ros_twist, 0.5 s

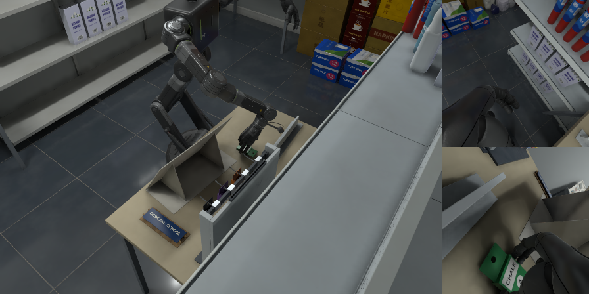R 462 -332 18, -30 4 -95, -14 -99 0, 49, tips 15 12 125, 23 76 126, 6 77 126, -10 40 66, -21 39 59. L 419 335 372, 26 -68 -69, -42 -72 55, 63, tips 15 -7 124, 24 -86 126, 6 -85 125, -10 -40 66, -21 -39 60. Base. Camera 903 -1482 1279, -32 62 -71, 89 45 0

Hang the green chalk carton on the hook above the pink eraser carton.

right_twist: {linear: {x: 0.000, y: 0.000, z: 0.000}, angular: {x: 0.00, y: 0.00, z: 0.00}}
right_gripper: {position: 0.031}
right_thumb: {thumb_x: 0.002, thumb_y: 0.023, thumb_z: -0.003}
right_index: {index_x: -0.001, index_y: -0.004, index_z: -0.002}
right_middle: {middle_x: 0.000, middle_y: -0.013, middle_z: -0.003}
right_ring: {ring_x: 0.000, ring_y: 0.000, ring_z: -0.005}
right_little: {little_x: 0.001, little_y: -0.001, little_z: -0.004}
left_twist: {linear: {x: 0.000, y: 0.000, z: 0.000}, angular: {x: 0.00, y: 0.00, z: 0.00}}
left_gripper: {position: 0.063}
left_thumb: {thumb_x: 0.000, thumb_y: 0.000, thumb_z: 0.000}
left_index: {index_x: 0.000, index_y: 0.000, index_z: 0.000}
left_middle: {middle_x: 0.000, middle_y: 0.000, middle_z: 0.000}
left_ring: {ring_x: 0.000, ring_y: 0.000, ring_z: 0.000}
left_little: {little_x: 0.000, little_y: 0.000, little_z: 0.000}
cmd_vel: {linear: {x: 0.000, y: 0.000}, angular: {z: 0.000}}
